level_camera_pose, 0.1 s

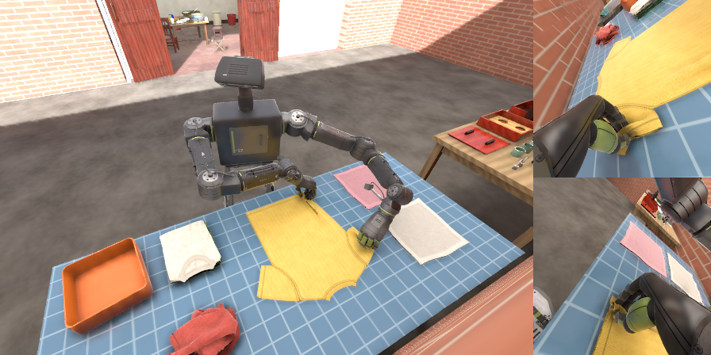R 171 811 767, 0 100 0, 94 0 35, 7, tips 15 34 124, 21 56 126, 4 56 125, -12 53 122, -28 57 109. L 376 811 526, 0 100 0, 76 0 65, 8, tips 15 -34 125, 21 -57 126, 4 -57 125, -12 -54 122, -28 -55 109. Base. Camera 1607, 0 68 74, 100 0 0
R543703442500600500594500535007t500500500i500500500m500500500r500500500l500500500 L594703381500600500576500565008t500500500i500500500m500500500r500500500l500500500 B500500500

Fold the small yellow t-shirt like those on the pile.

R542704441499600500594501535000t500502500i500494500m500495500r500494499l500494500 L594704381501600501576499565000t500494500i500506500m500505500r500506500l501506500
